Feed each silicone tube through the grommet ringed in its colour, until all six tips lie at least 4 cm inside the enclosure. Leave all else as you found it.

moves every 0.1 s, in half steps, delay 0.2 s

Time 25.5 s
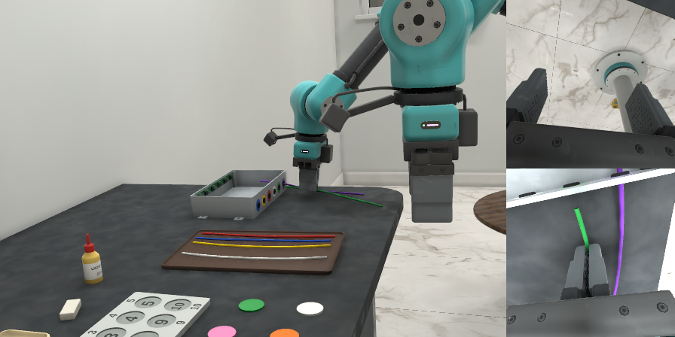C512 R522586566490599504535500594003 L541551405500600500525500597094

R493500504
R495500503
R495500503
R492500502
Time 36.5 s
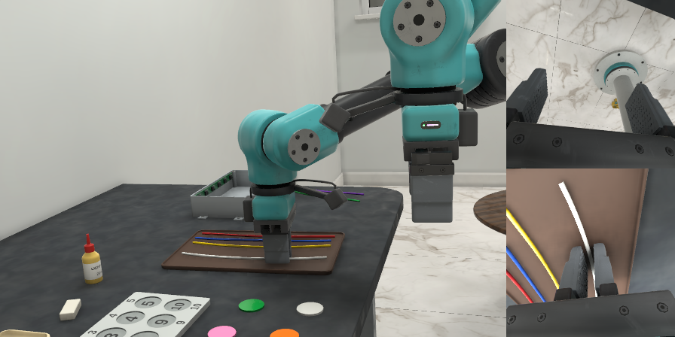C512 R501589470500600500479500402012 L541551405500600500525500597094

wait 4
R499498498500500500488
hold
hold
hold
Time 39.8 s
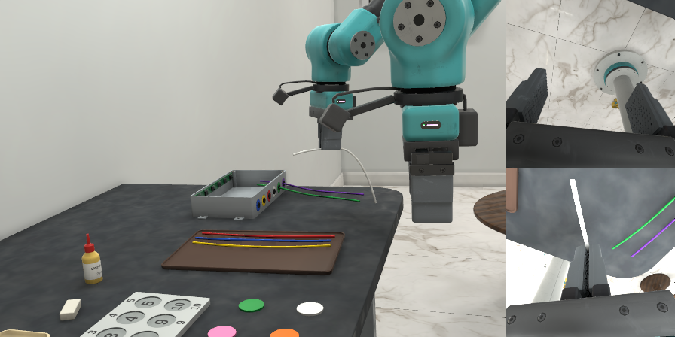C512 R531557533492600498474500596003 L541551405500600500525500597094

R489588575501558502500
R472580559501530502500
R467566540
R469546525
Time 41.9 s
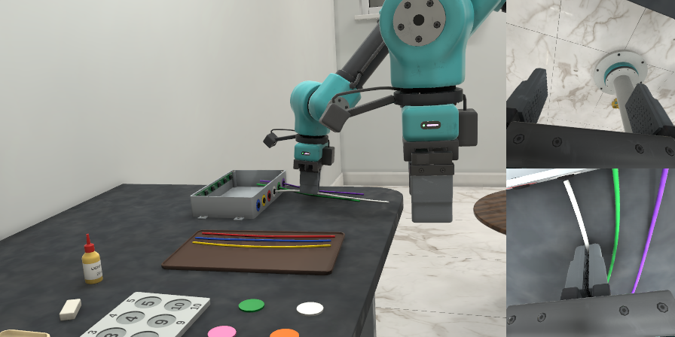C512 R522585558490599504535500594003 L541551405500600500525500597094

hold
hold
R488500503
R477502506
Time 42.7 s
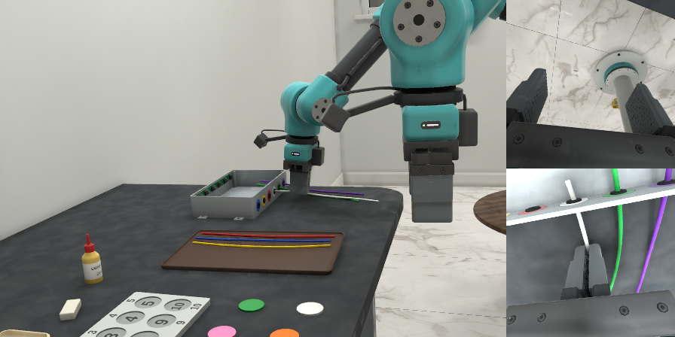C512 R517586559490599504535500594003 L541551405500600500525500597094

R472500510
R479500508
R488498503
hold
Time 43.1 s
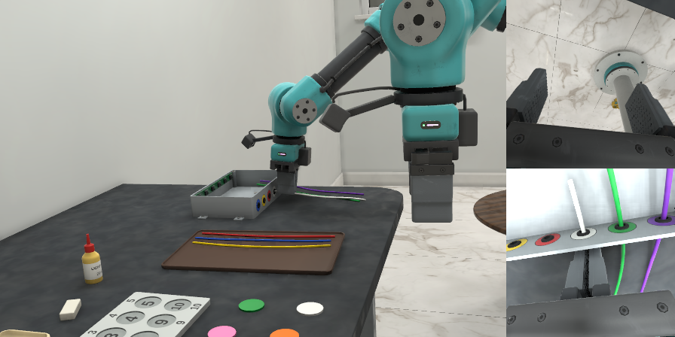C512 R509586561490599504535500594003 L541551405500600500525500597094

R500500500
hold
hold
R500500500499500498513
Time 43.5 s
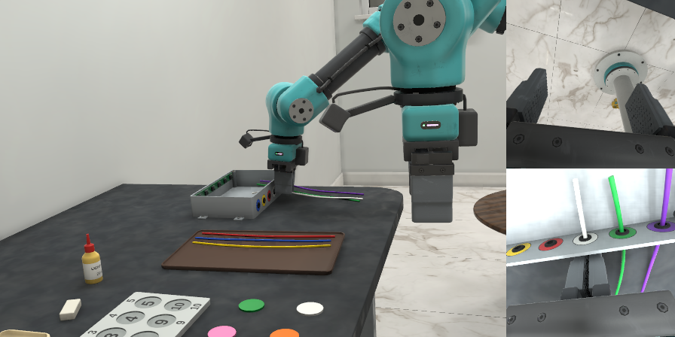C512 R509585562490599504535500594003 L541551405500600500525500597094

hold
hold
hold
hold
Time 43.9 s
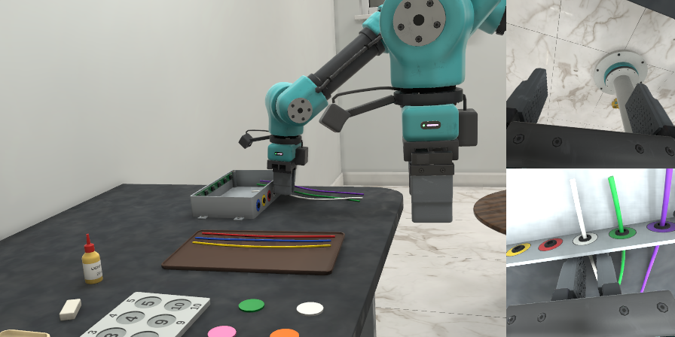C512 R509585562491600504535500594016 L541551405500600500525500597094

hold
hold
hold
hold
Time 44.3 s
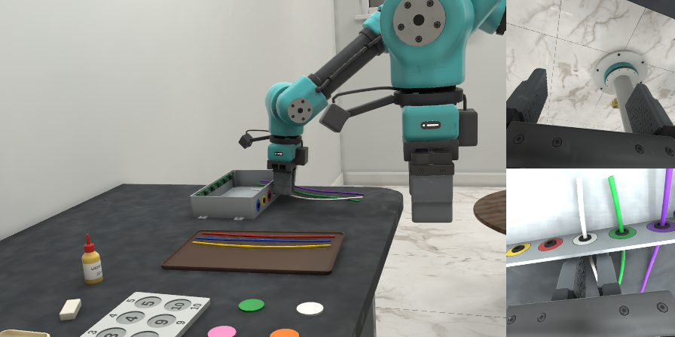C512 R509585562491600504535500594016 L541551405500600500525500597094

hold
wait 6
R500498500
R504486499
R507468496501498502500
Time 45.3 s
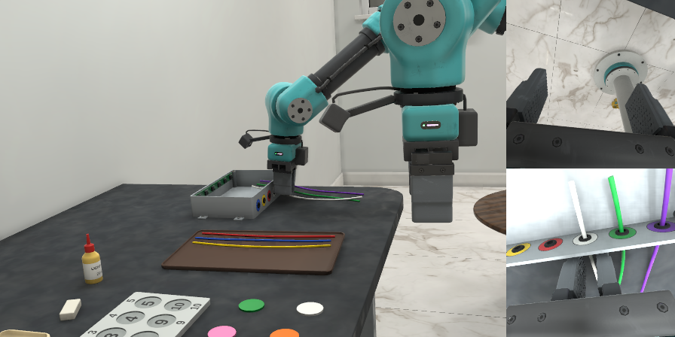C512 R509585562491600504535500594016 L541551405500600500525500597094

R515442486501490502500
R523424477498474501500
R526422466499446498500
R529436459499422496520
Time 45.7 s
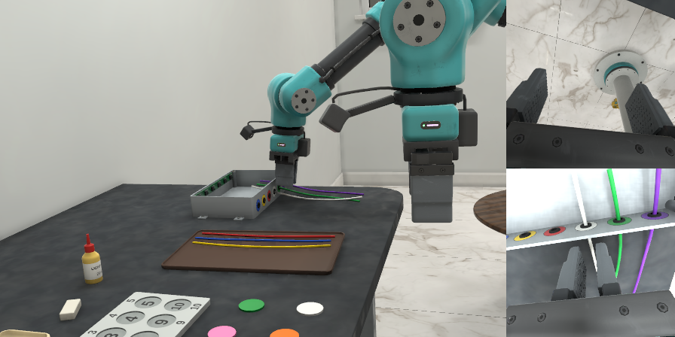C512 R510579560490599504532500595016 L541551405501600500525500597094

R529448447499408496500
R530462442501406496500
R528474435501404496500
R527486431501404498500
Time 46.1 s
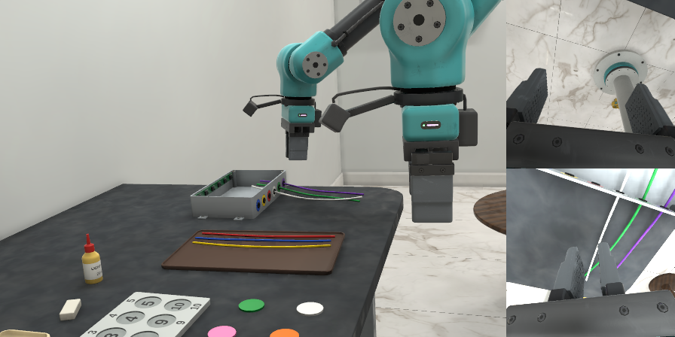C512 R517564552491600498479500598025 L541551405500600500525500597094

R523498430501406498500
R518506427501406498500
R506514428503406497500
R496518431504406499500
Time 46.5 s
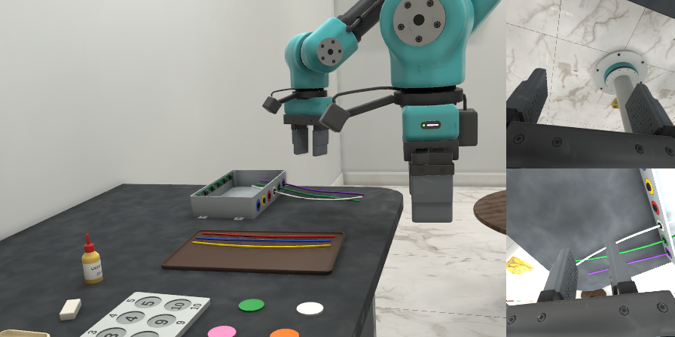C512 R523560537496600495420500559036 L541551405500600500525500597094

R488526431502404499500
R483530434502406501500
R475534438502406501500
R472534441502408501500
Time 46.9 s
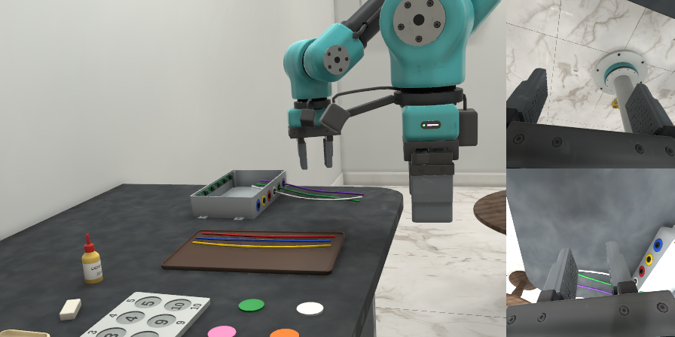C512 R523565521500600496400500492036 L541551405500600500525500597094

R469538444502406501500
R465538445501406502500
R464540450501418502500
R462538450501432504500
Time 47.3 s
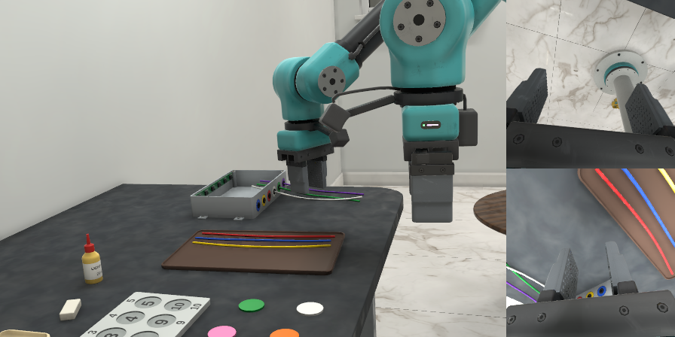C512 R517572508501600499430500428036 L541551405500600500525500597094

R469532461501458502500
R476524473501482502500
R488512485499494502500
R497504495
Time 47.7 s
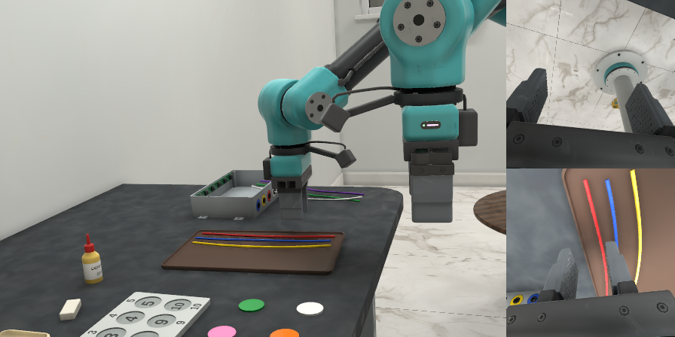C512 R510580498501600500473500404036 L541551405500600500525500597094

hold
hold
R500500500500500500476
R500504500
R500508500501500498500
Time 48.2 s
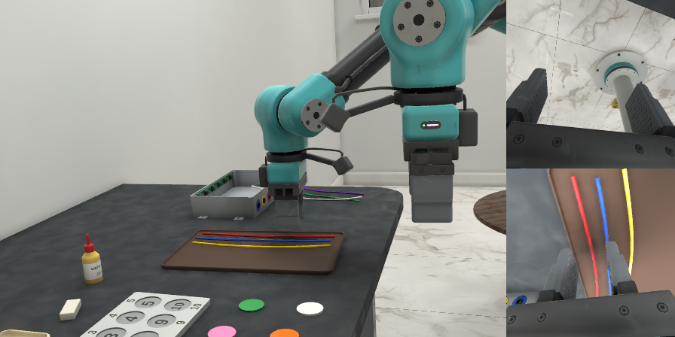C512 R508582496500600500476499403036 L541551405500600500525500597094

R498510501
R500510500
R500510500
R500510500
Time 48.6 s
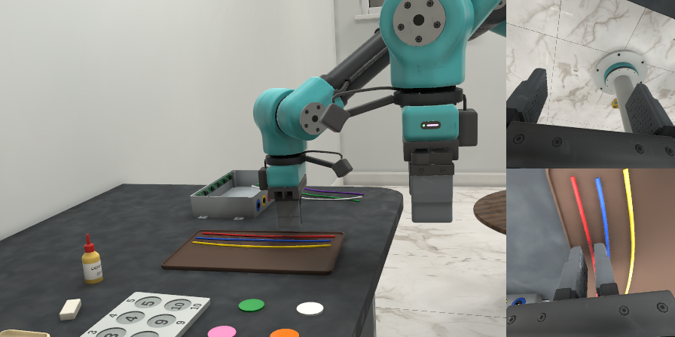C512 R508583496501600500476500403013 L541551405500600500525500597094

R500510500
R500510500
R500510500
R500510500
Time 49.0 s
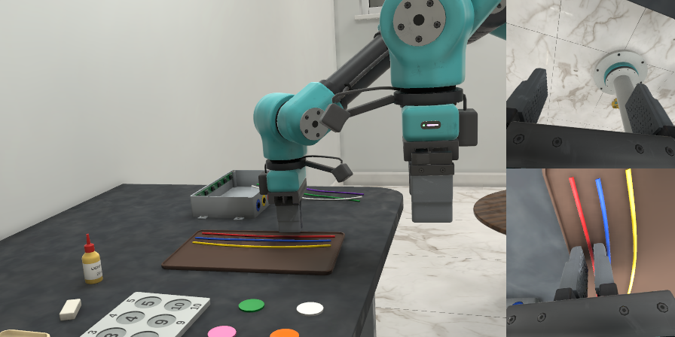C512 R508585496501600500476500403012 L541551405500600500525500597094

R500510500
R500510500
R500508500
R500506500
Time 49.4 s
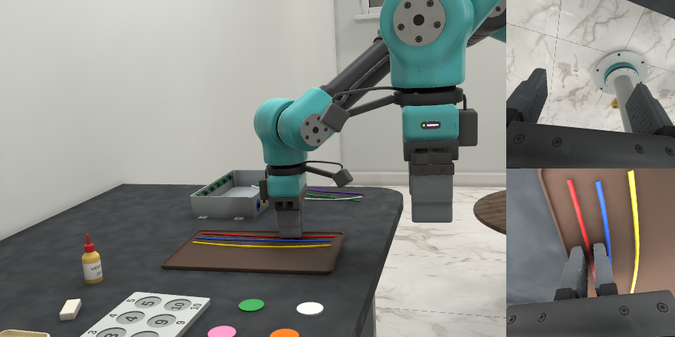C512 R508588496501600500476500403012 L541551405500600500525500597094

R498504501
R500500500
hold
hold
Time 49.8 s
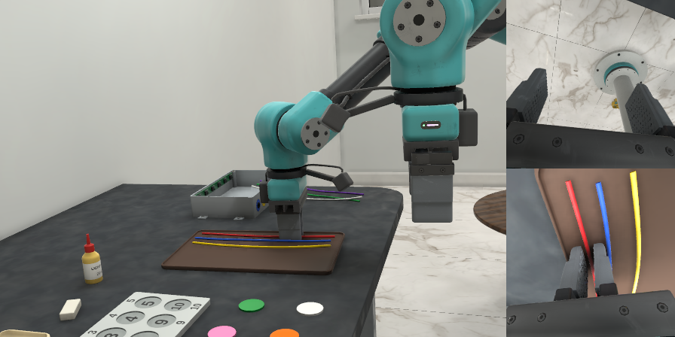C512 R508589496501600500476500403012 L541551405500600500525500597094

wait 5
R498498501500500500488
hold
hold
hold
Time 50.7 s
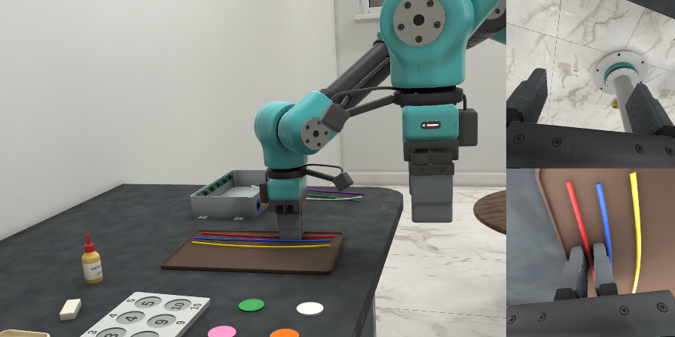C512 R508589496501600500476500403010 L541551405500600500525500597094

hold
hold
R502482499501500502500
R502460499
R501428502500502500500
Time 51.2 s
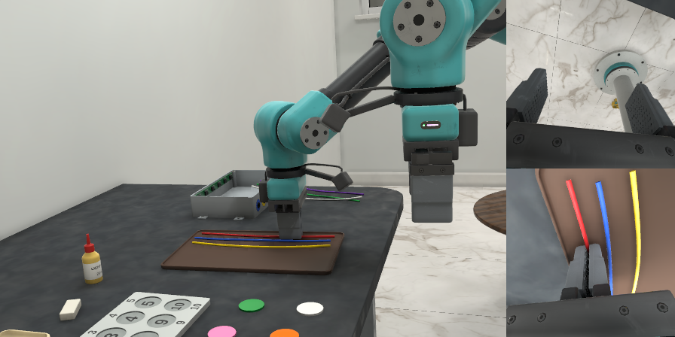C512 R508589496501600500476500403003 L541551405500600500525500597094

R505410505499510498500
R509396510500538500500
R513400517499570498500
R516414523497588497500
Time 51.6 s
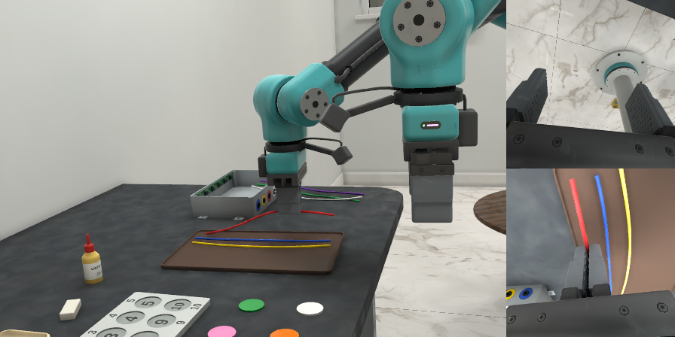C512 R508575496500600500473500404003 L541551405500600500525500597094

R521430525497594497500
R526444535497596497500
R533454545498598499500
R539472554498598499500
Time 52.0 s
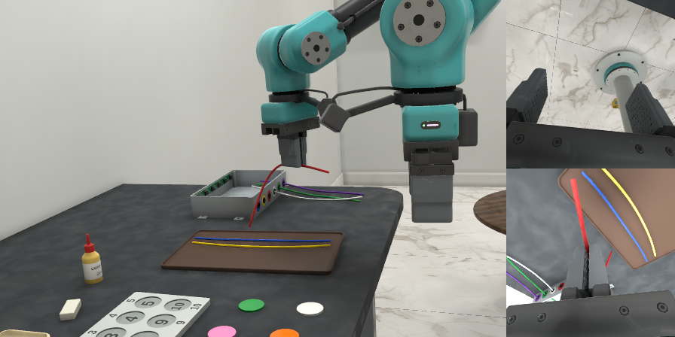C512 R512556501501600498423500437003 L541551405501600500525500597094

R544488557498598499500
R543502561496598499500
R541510562496598501500
R539518560498596501500
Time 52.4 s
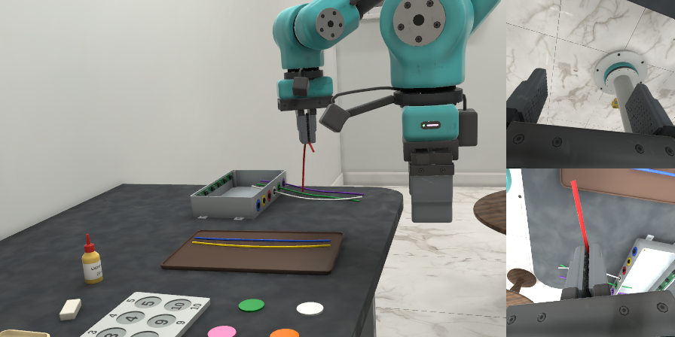C512 R520549512499600496400500506003 L541551405501600500525500597094

R537528561498598501500
R529536554499596502500
R524542552499594502500
R519548549499592502500
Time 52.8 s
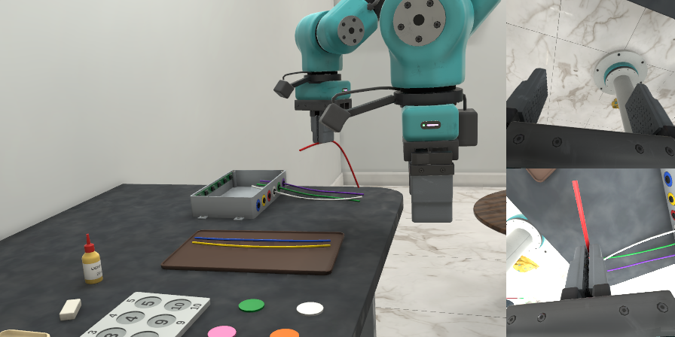C512 R528553525495600495430500572003 L541551405500600500525500597094

R512552544499588504500
R497564544501586504500
R483578546501582502500
R471580541501556502500
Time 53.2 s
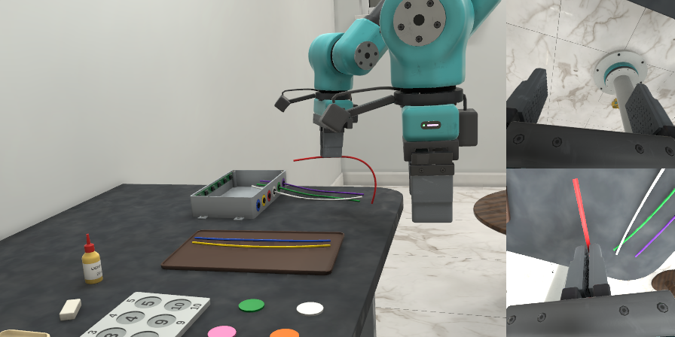C512 R532563536491600499492500600003 L541551405500600500525500597094

R464570534501526502500
R466552521
R474534513
R483518507
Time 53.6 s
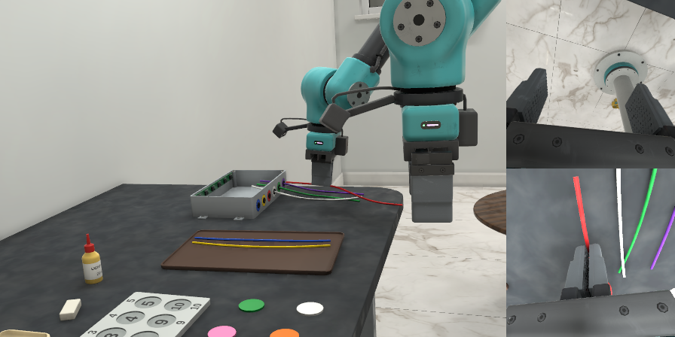C512 R526580545490599503535500594003 L541551405500600500525500597094

R491512504
R494506502
R498502501
hold
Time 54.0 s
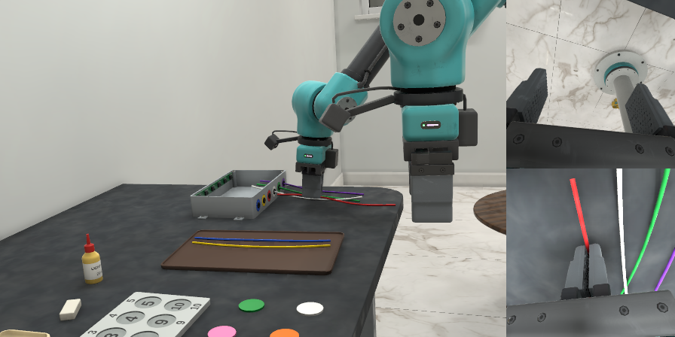C512 R522585547490599504535500594003 L541551405500600500525500597094

hold
R496500501
R493502504
R491502504
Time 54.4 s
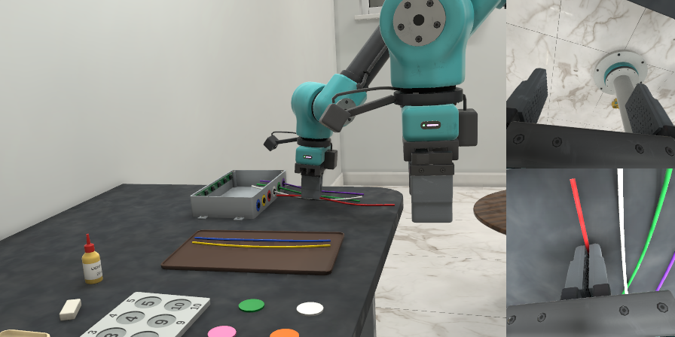C512 R522585547490599504535500594003 L541551405500600500525500597094

R489500505
R490500503
R492500502
R494500502
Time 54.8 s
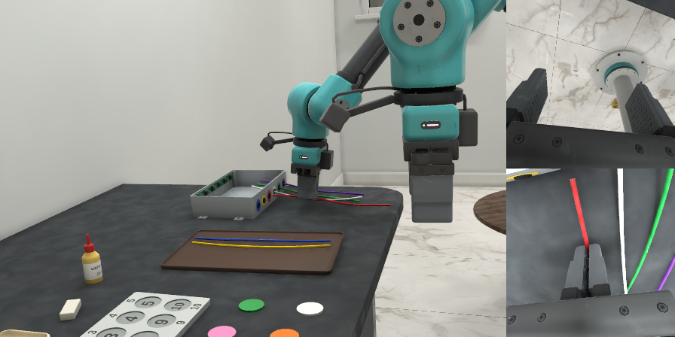C512 R520585548490599504535500594003 L541551405500600500525500597094

R495500503
R495500503
R492500502
hold
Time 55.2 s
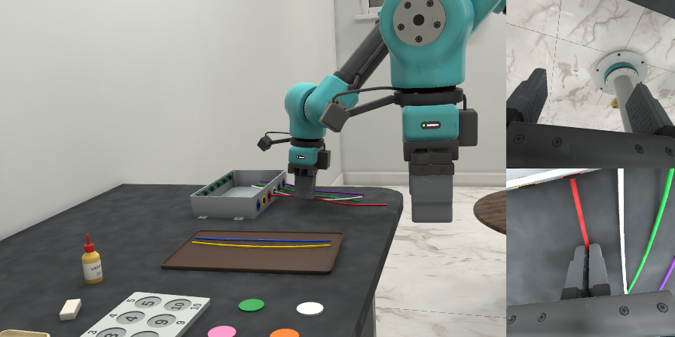C512 R518585548490599504535500594003 L541551405500600500525500597094

R498500501
hold
hold
R491500504
R480500510499500498500
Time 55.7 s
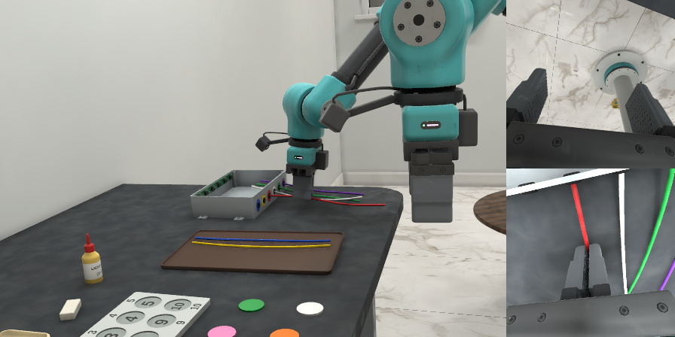C512 R518585548490599504535500594003 L541551405500600500525500597094

R472502512
R468502513
R466500513
R468500513
